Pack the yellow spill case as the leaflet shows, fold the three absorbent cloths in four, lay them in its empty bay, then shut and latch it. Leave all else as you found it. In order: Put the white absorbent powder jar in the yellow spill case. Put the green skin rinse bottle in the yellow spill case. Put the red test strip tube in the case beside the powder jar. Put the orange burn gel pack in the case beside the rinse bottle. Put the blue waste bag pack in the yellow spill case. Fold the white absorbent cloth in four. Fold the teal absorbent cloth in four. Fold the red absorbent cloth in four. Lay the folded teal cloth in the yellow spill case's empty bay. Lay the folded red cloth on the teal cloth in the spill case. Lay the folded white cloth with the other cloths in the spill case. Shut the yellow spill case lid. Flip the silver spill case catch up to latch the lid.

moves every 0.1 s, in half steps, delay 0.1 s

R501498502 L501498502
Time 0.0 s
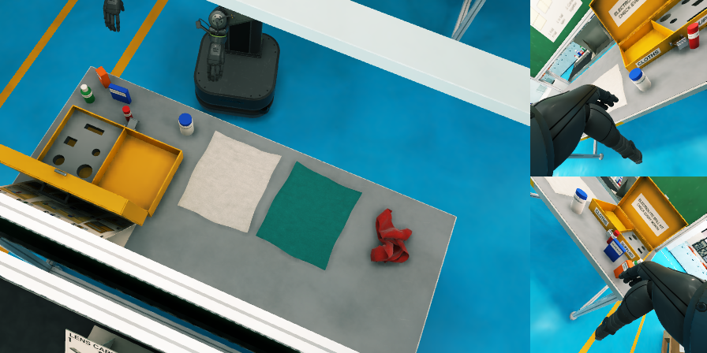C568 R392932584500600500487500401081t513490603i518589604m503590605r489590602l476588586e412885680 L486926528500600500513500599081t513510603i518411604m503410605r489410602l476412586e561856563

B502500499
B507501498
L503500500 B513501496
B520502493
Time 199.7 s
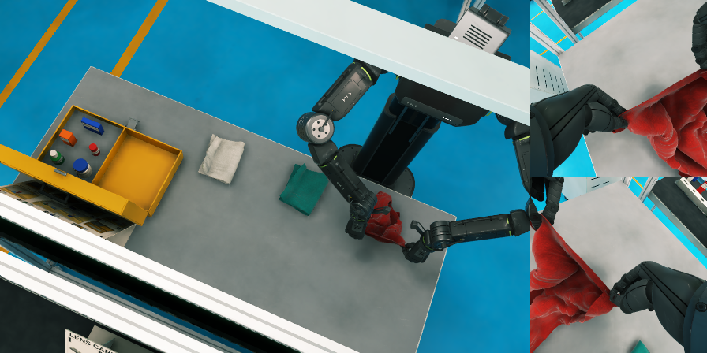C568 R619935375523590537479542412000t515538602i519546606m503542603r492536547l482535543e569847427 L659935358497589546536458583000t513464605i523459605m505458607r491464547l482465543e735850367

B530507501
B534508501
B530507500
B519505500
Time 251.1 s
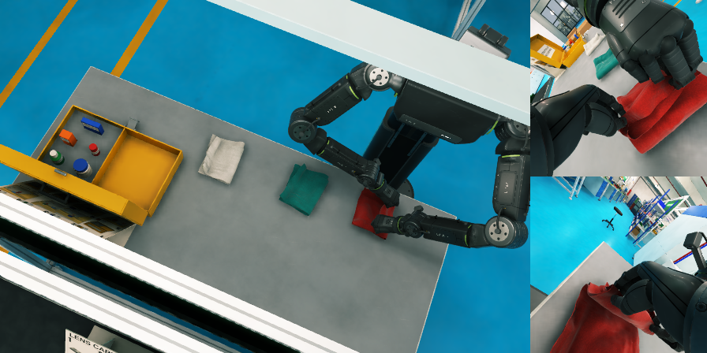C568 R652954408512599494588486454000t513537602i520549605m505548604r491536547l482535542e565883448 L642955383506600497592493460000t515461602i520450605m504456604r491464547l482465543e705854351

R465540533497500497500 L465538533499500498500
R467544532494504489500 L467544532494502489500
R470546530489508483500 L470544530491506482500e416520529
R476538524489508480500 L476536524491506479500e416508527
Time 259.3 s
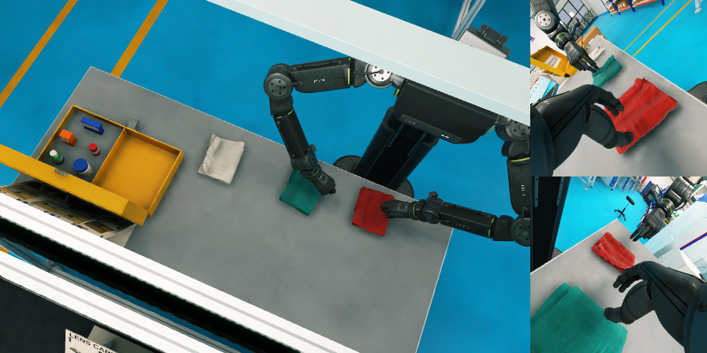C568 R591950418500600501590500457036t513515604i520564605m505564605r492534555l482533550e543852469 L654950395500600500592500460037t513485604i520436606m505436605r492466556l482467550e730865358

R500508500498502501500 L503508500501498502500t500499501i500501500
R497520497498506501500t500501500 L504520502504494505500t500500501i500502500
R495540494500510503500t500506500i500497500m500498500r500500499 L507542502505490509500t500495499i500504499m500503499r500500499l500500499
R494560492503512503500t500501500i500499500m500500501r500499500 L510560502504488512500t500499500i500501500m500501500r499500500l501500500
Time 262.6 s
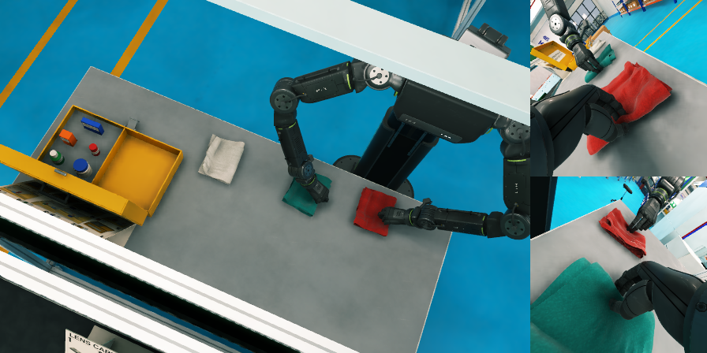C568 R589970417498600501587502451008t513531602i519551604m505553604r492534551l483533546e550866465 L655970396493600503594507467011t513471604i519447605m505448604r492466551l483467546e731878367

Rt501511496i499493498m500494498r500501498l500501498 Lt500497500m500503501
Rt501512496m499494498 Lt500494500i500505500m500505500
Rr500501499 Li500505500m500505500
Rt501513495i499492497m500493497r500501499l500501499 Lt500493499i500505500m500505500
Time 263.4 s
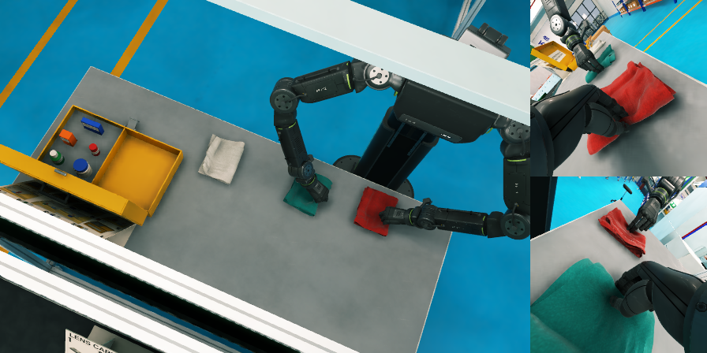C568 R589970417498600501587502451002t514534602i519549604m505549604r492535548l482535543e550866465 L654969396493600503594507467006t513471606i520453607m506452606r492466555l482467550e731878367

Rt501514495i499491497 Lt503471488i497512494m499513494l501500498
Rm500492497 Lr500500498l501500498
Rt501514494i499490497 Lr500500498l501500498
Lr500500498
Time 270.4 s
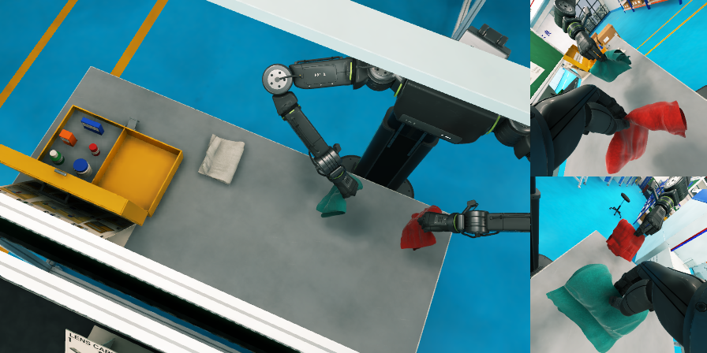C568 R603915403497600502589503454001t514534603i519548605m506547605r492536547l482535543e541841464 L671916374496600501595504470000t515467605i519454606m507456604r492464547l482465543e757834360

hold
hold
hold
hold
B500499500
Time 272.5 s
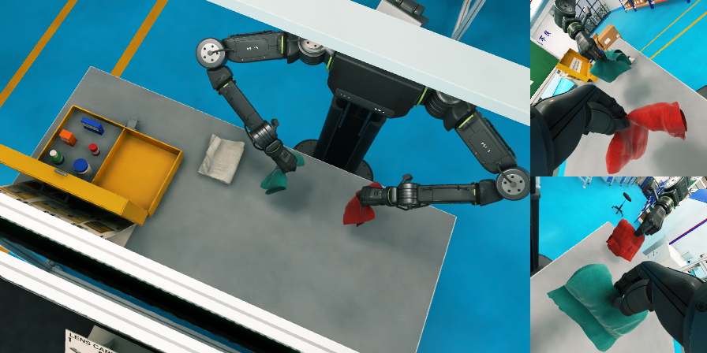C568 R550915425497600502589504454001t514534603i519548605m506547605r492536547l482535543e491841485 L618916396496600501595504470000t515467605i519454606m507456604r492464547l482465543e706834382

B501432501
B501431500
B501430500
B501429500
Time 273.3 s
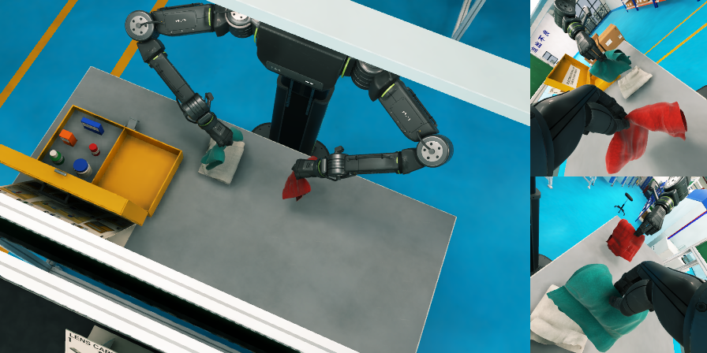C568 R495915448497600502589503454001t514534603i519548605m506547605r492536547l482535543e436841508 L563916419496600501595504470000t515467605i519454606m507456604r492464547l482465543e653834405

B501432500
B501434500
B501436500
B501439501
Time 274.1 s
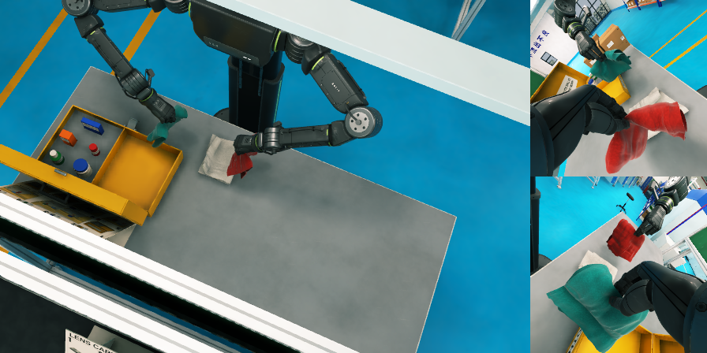C568 R446915469497600502589503454001t514534603i519548605m506547605r492536547l482535543e386841529 L514916440496600501595504470000t515467605i519454606m507456604r492464547l482465543e603834426

B501456500
B501460500
B501465501
B500469501
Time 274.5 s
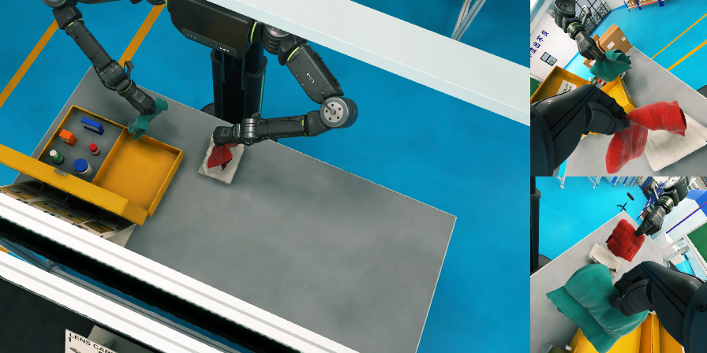C568 R429915476497600502589503454001t514534603i519548605m506547605r492536547l482535543e369841536 L497916447496600501595504471000t515467605i519454606m507456604r492464547l482465543e585834433

B500474500
B500479500
B501485500
B500490500
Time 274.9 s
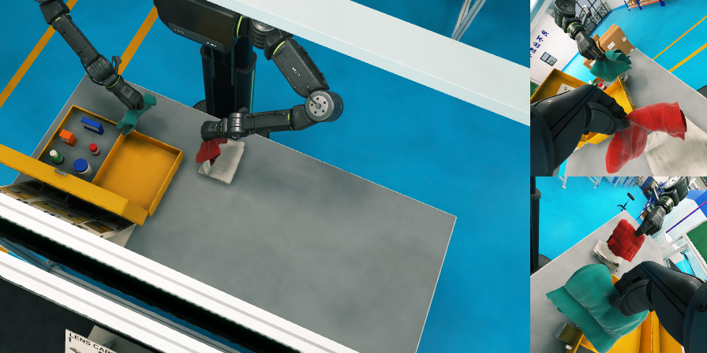C568 R420915480497600502589503455001t514534603i519548605m506547605r492536547l482535543e358841540 L487916452496600501596504471000t515467605i519454606m507456604r492464547l482465543e575834438

hold
hold
hold
hold
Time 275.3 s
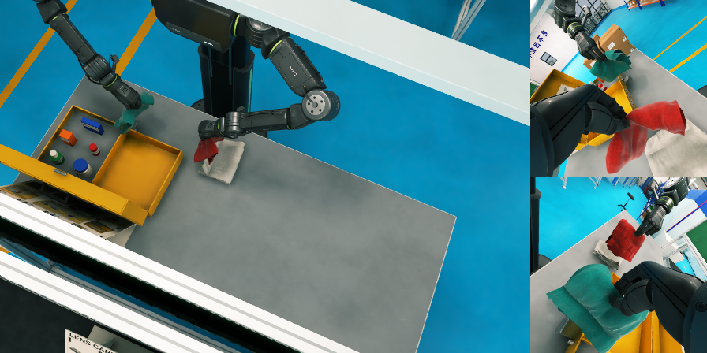C568 R418915480497600502589503455001t514534603i519548605m506547605r492536547l482535543e356841541 L486916452496600501596504471000t515467605i519454606m507456604r492464547l482465543e572834439

hold
hold
hold
hold
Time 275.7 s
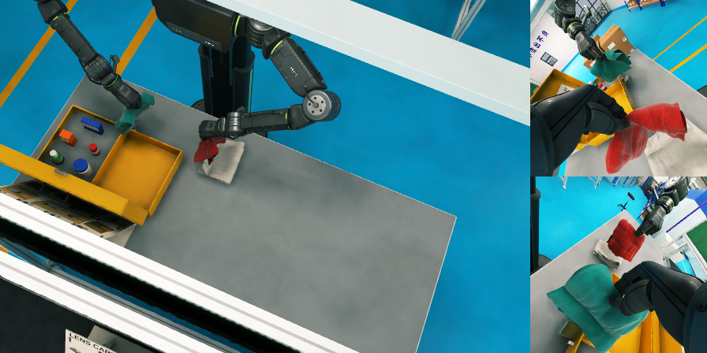C568 R418915480497600502589503455001t514534603i519548605m506547605r492536547l482535543e356841541 L486916452496600501596504471000t515467605i519454606m507456604r492464547l482465543e572834439

hold
hold
hold
hold
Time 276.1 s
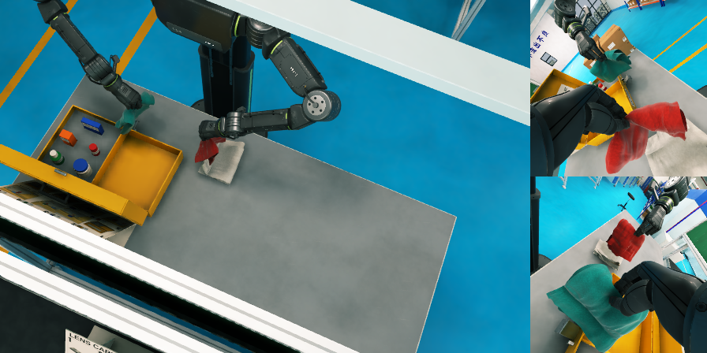C568 R419915480497600502589503455001t514534603i519548605m506547605r492536547l482535543e356841541 L486916452496600501596504471000t515467605i519454606m507456604r492464547l482465543e572834439

hold
hold
hold
hold
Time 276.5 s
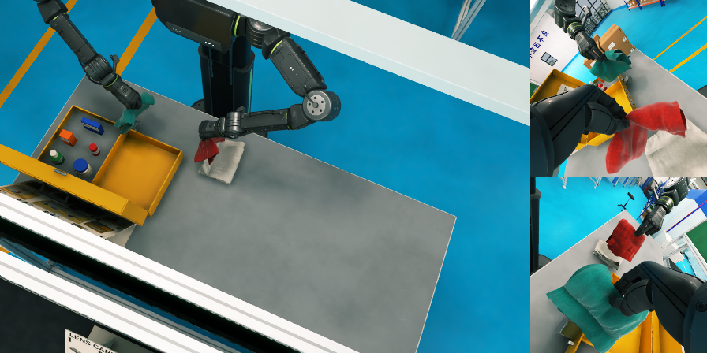C568 R418915480497600502589503455001t514534603i519548605m506547605r492536547l482535543e356841541 L486916452496600501596504471000t515467605i519454606m507456604r492464547l482465543e572834439

hold
hold
hold
hold
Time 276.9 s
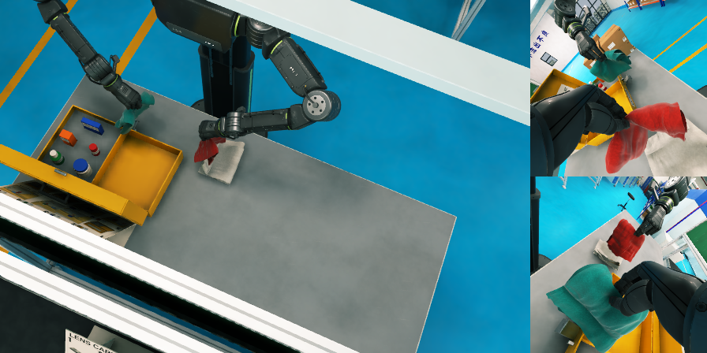C568 R418915480497600502589503455001t514534603i519548605m506547605r492536547l482535543e356841541 L486916452496600501596504471000t515467605i519454606m507456604r492464547l482465543e572834439

hold
hold
hold
hold
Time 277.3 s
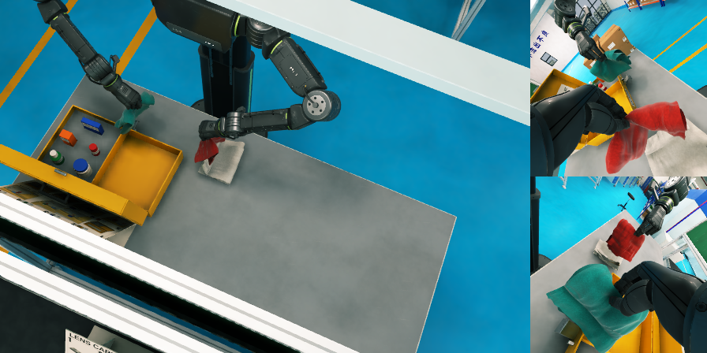C568 R418915480497600502589503455001t514534603i519548605m506547605r492536547l482535543e356841541 L486916452496600501596504471000t515467605i519454606m507456604r492464547l482465543e572834439

hold
R499498493
R496498480501500502500
R491500454501498504500
R486502429502498506500
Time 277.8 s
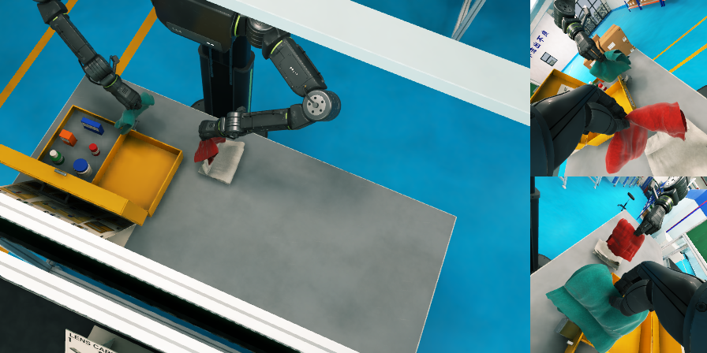C568 R418915479497600502589504455001t514534603i519548605m506547605r492536547l482535543e356841540 L486916452496600501596504471000t515467605i519454606m507456604r492464547l482465543e572834439

R484502413503496507500
R482504404503496507500
R482506404502496509500
R480508405502496509500e523502414
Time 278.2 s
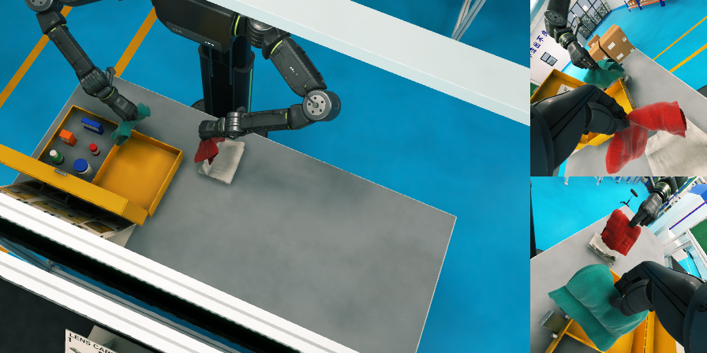C568 R416915467494600504590508456001t514534603i519548605m506547605r492536547l482535543e357842530 L486916452496600501596504471000t515467605i519454606m507456604r492464547l482465543e572834439

R480512405503496510500e529506412
R479518407503494510500e533510414
R480528411503494510500
R483542419502496512500
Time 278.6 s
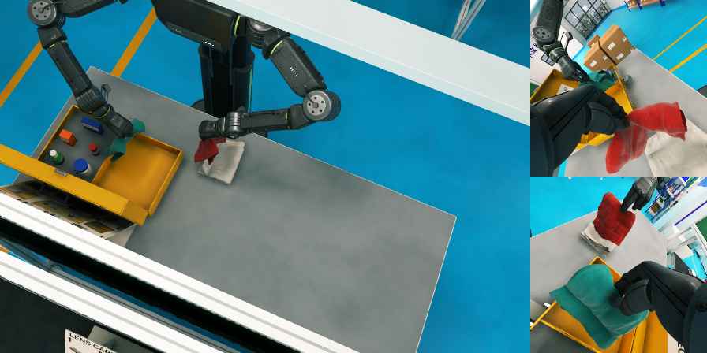C568 R412917452489599506590513459001t514534603i519548605m506547605r492536547l482535543e361843517 L486916452496600501596504471000t515467605i519454606m507456604r492464547l482465543e572834439

R488560438503498510500
R495578455502498509500
R504590473503500510500
R513594482502500512500e546544455
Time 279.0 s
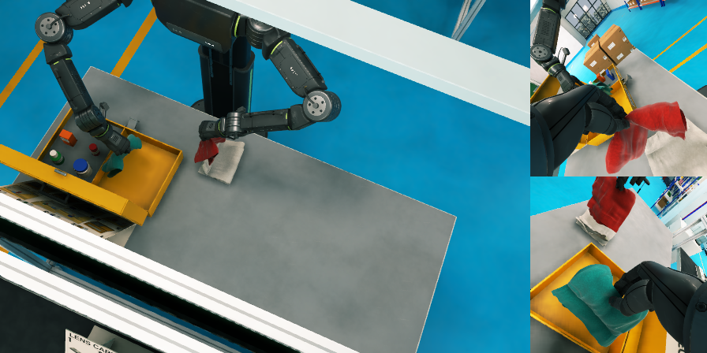C568 R410926440484598508590518461001t514533603i519548605m506547605r492536547l482535543e368848506 L486916452496600501596504471000t515467605i519454606m507456604r492464547l482465543e572834439

R530590483503500513500
R545584482503500513500t501518492
R555578479503500513500
R559574478503500513500
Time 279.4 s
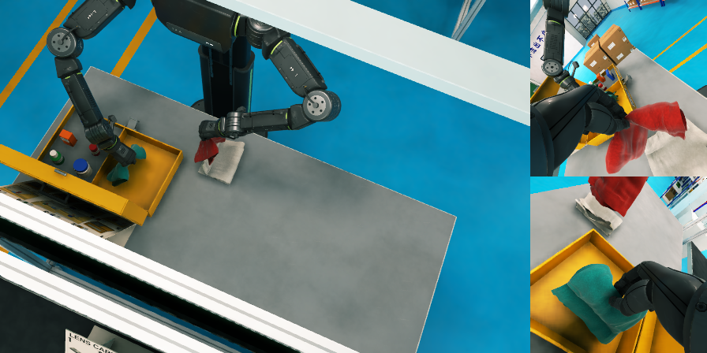C568 R413940437478597510589524462001t514533603i519548605m506547605r492536547l482535543e375855498 L486916452496600501596504471000t515467605i519454606m507456604r492464547l482465543e572834439

R550560483
R537542488501500507500
R522524495
hold
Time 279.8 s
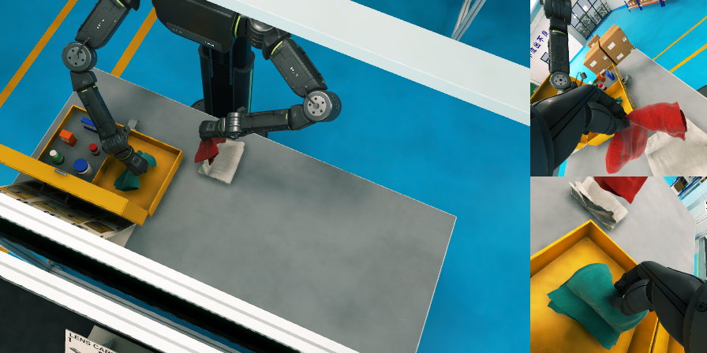C568 R421950434473595512588530462001t514533603i519548605m506547604r492536547l482535543e385861492 L487916452496600501596504471000t515467605i519454606m507456604r492464547l482465543e572834439

R503504500500500500500
hold
hold
hold
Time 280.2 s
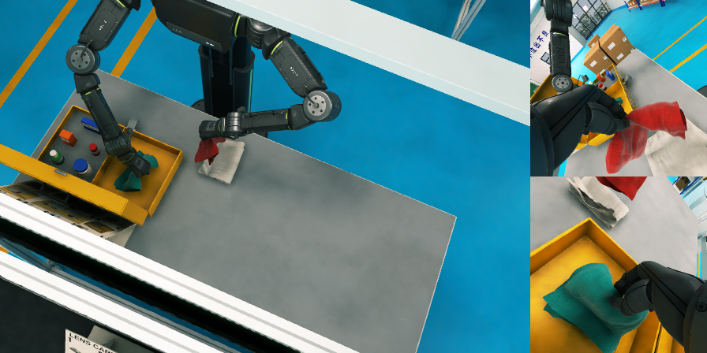C568 R422952433472595512587531462001t514533603i519548605m506547604r492536547l482535543e387862491 L487916452496600501596504471000t515467605i519454606m507456604r492464547l482465543e572834439

R504502502
R508508501500500503500
R516520497501500504500
R521532494502500506500
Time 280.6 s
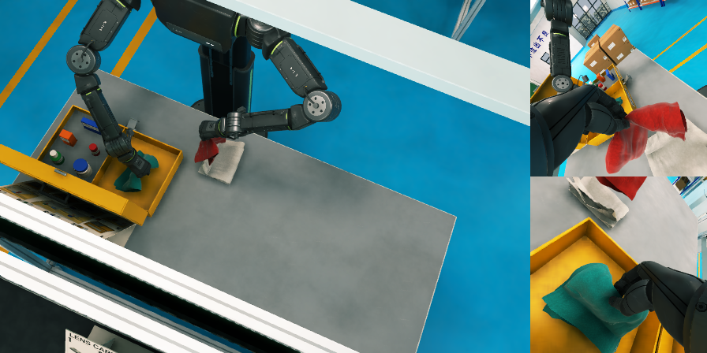C568 R423952433472595512587531462001t514533603i519548605m506547604r492536547l482535543e388863491 L487916452496600501596504471000t515467605i519454606m507456604r492464547l482465543e572834439

R524540491503500507500
R525544490503500510500
R525548493503500510500
R522546492503500510500
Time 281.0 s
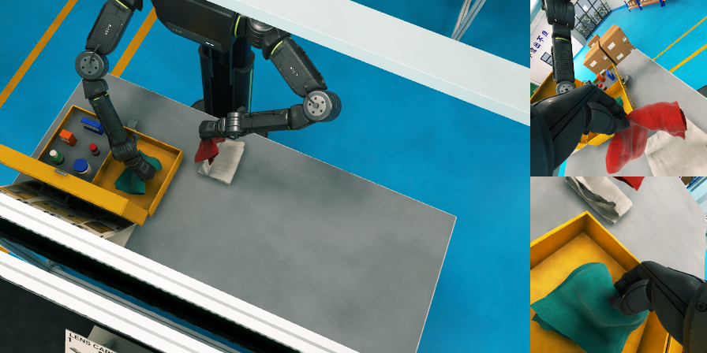C568 R426958432468594514586535463001t514533603i519548605m506547604r492536547l482535543e395866488 L487916452496600501596504471000t515467605i519454606m507456604r492464547l482465543e572834439

R517540496502500509500
R512528498502500506500
R507516502501500504500
hold
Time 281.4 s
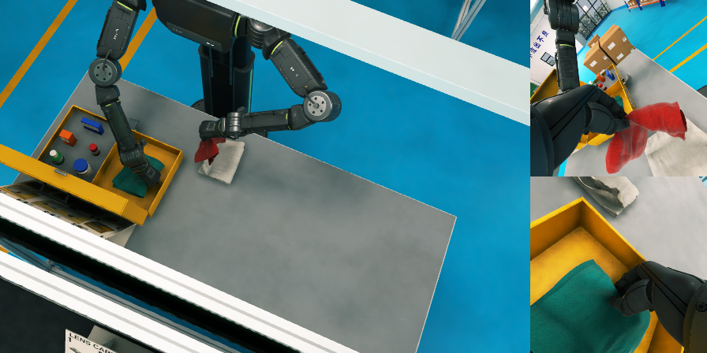C568 R429965430464592516584540463001t514533603i519548605m506547604r492536547l482535543e404871486 L487916452496600501596504471000t515467605i519454606m507456604r492464547l482465543e572834439

hold
hold
hold
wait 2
R498498504
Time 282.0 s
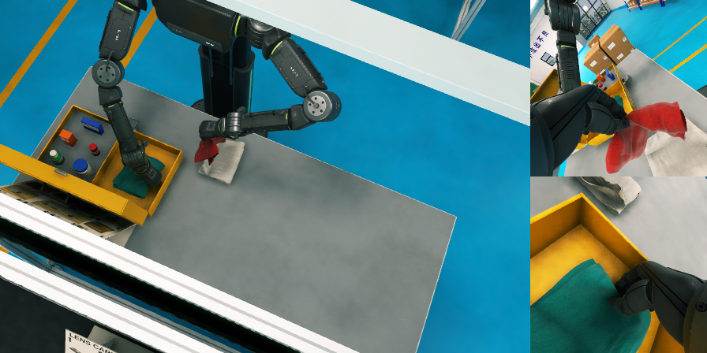C568 R429966430463591516584541463001t514533603i519548605m506547604r492536547l482535543e405872485 L487916452496600501596504471000t515467605i519454606m507456604r492464547l482465543e572834439

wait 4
R498496504t500512495i500492497m499494497r500499501l500500501
R500494503t499498500i501503500m500504500r500498505l500499503
R501492502t498484501i501514500m500515501l501498506
Rt498482501i500516500m500516500l500499504
Rt499483501i500514500r500500502
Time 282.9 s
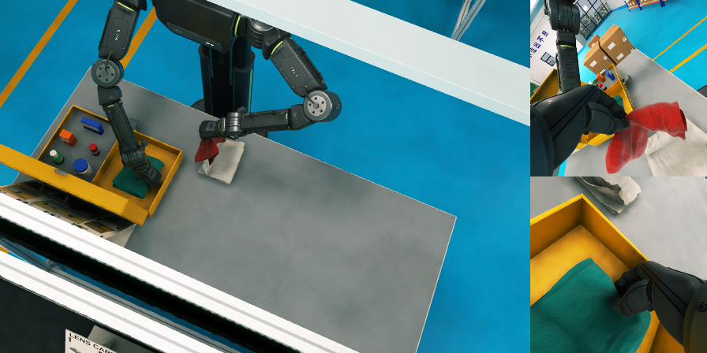C568 R429965430463591516584541463008t514530603i520551605m506551605r492534551l482534545e405871485 L487916452496600501596504471000t515467605i519454606m507456604r492464547l482465543e572834439

Rt500493500i500505500m500505500r500500502l500500501
Rt500498500l500500501
Ri500499500r500500502l500500501
Rm500499500l500500501
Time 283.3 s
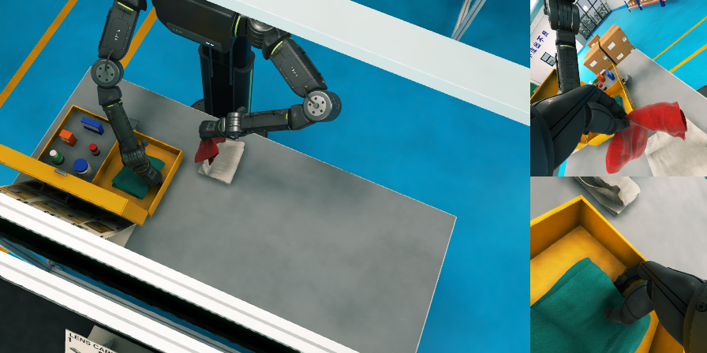C568 R429965430463591516584541463035t513515604i520563605m505563605r492534554l482533548e405871485 L487916452496600501596504471000t515467605i519454606m507456604r492464547l482465543e572834439

R500498503r500500502l501499502
R501494502
R506488501499500498500e498490494
R506476501498500494500e483482495
R506462501497500490500 Le501506502
R501444504493502485500
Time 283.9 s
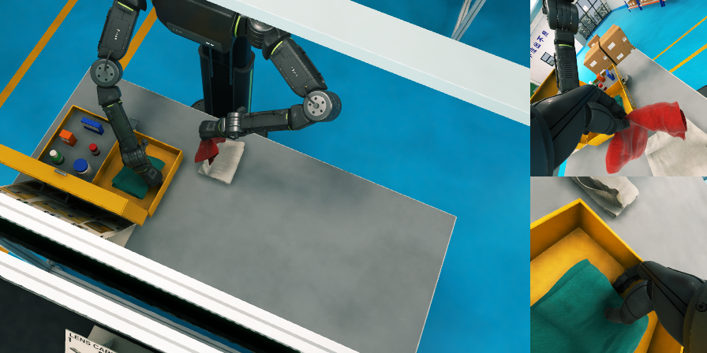C568 R430964430463592516584540463035t513515604i520563605m505562605r492534555l482532550e404870485 L487916452496600501596504471000t515467605i519454606m507456604r492464547l482465543e572834439

R497428505491502479500 L497498503e504514505
R490420510491506479500 L495498504e504516505
R487416513491506479500 L494498502e503514503
R481416521492510483500 L492498499e497512500
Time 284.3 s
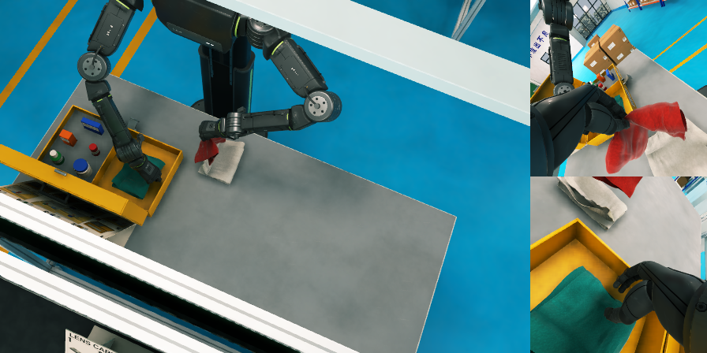C568 R430954430472595512587530461035t513515604i520563605m505562605r492534555l482532550e394864487 L486916452496600501595504471000t515467605i519454606m507456604r492464547l482465543e573835440

R471418531494512487500 L488498494e495510497
R457418545496514488500 L482496491
R443418556497518490500 L477492488501502502500
R428420571497520493500 L472492484
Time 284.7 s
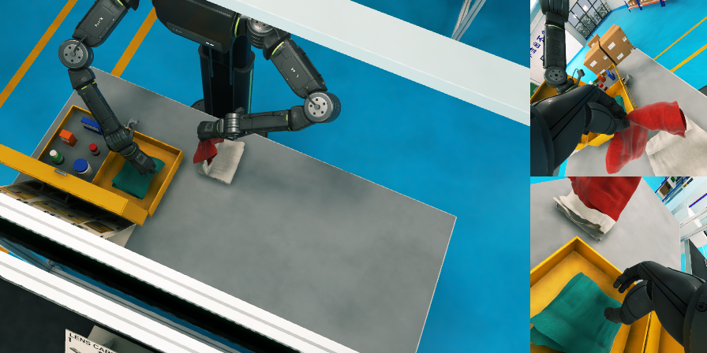C568 R426942434480598510586522455035t513515604i520563605m505562605r492534556l482532550e381856493 L485916451496600501596504471000t515467605i519454606m507456604r492464547l482465543e573837439

R419422581497522493500 L468490482500504503500
R412426589498524494500 L464490480
R410430593498526494500e426448622 L461490477500504503500
R412440594498526494500e438452624 L458492477500504503500
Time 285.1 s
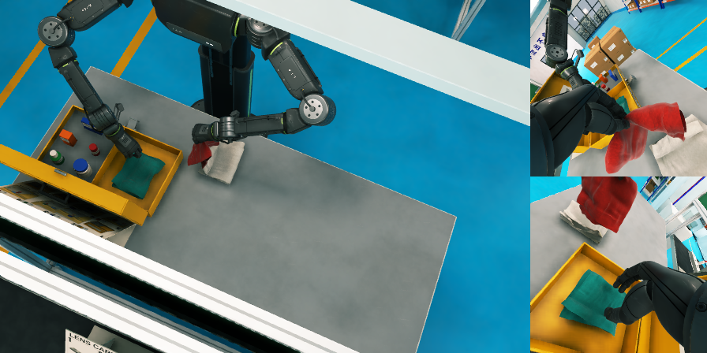C568 R415930445485599509582517445035t513515604i520563605m505562605r492534556l482532550e366848508 L480915448495600502595505469000t515467605i519454606m507456604r492464547l482465543e569837437

R415448592499526496500 L454492475
R421460590499526496500 L450496476500504503500
R424466587499526496500 L443496477500504503500
R422474588497528497500 L428498478501504504500
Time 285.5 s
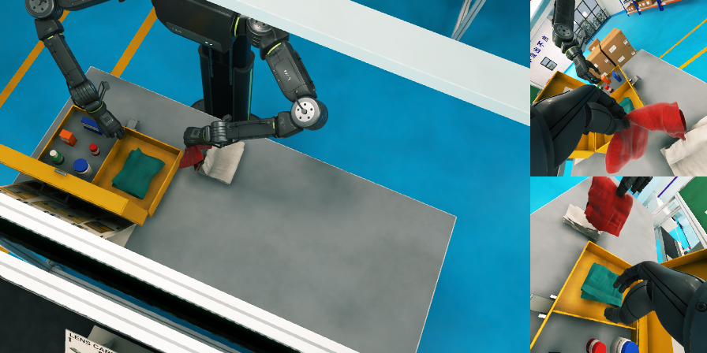C568 R401921459489599509574514434035t513515604i520563605m505562605r492534556l482532550e357841528 L473914444494600502594506467000t515467605i519454606m507456604r492464547l482465543e563837433

R420476593497528497500 L414500479501504504500e416512470
R419480597497530497500 L397500480501506504500e401516470
R419480597497530497500 L384502483501506504500e388518472
R423482593497530497500 L375500485501506504500
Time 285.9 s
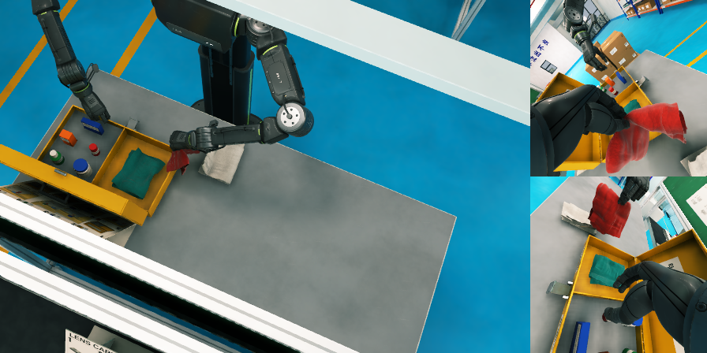C568 R389917472493599508563511423035t513515604i520563605m505562605r492534556l482532550e355837549 L460914440492600503593508465000t515467605i519454606m507456604r492464547l482465543e551839429

R431484587499528498500 L370502489501506504500
R441486573499524498500 L370502492
R454490561499520498500 L374502497501504504500
R467492542500514500500 L382504500499502506500e389528510
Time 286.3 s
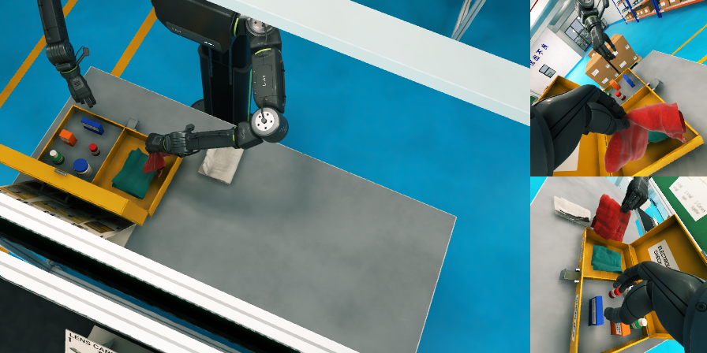C568 R377914486495600508550509414035t513515604i520563605m505562605r492534556l482532550e358833567 L440914438491600504592510461000t515467605i519454606m507456604r492464547l482465543e533843426

R480496526500508500500 L393506504e399526515
R493496513 L401512508499500506500e405528520
R498498507500502500500 L408520510e410534526
R503498503 L413528514e413536532
